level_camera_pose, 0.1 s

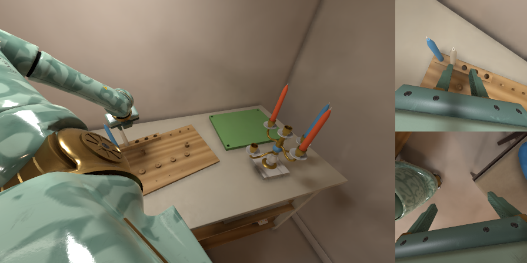R 441 618 -236, 0 100 0, 97 0 -25, 110. L -329 410 510, -34 83 45, 80 1 60, 35. Base. Head 50 41. Camera 1390, 0 66 75, 100 0 0
R610655191500600500597500475110 L418603378466583545580501560035 B500500500 E500500

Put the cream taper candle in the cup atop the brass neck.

L413604377463582544577501563035
